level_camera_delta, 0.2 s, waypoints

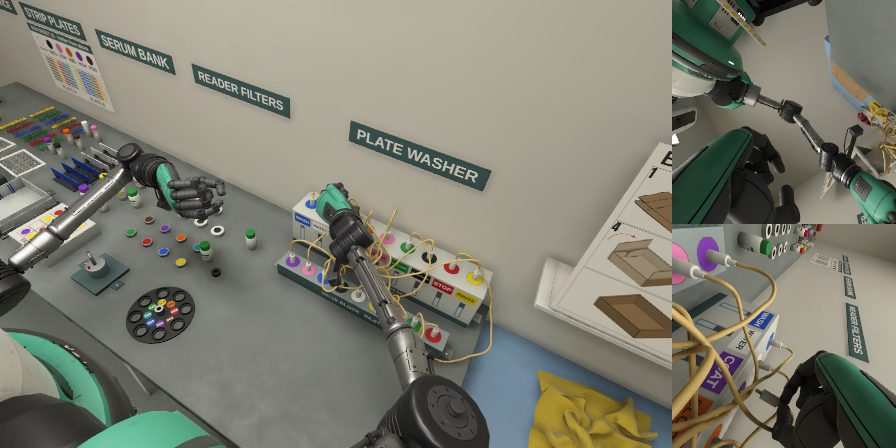R 65 579 650, 50 38 78, -84 -1 54, 0, tips 17 38 107, 19 52 109, 6 44 69, -10 41 61, -22 40 56. L -178 480 543, 99 -10 4, -4 0 100, 6, tips 18 -32 107, 18 -62 108, 6 -43 74, -9 -40 66, -21 -39 60. Base. Camera 754, 5 70 71, 100 -7 0

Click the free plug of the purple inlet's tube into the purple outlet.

R502503503503500499500t501505498i501495497m500500500r500500500l500500500 L500500500500500500499t500500500i500500500m500500500r500500500l500500500 B500500500
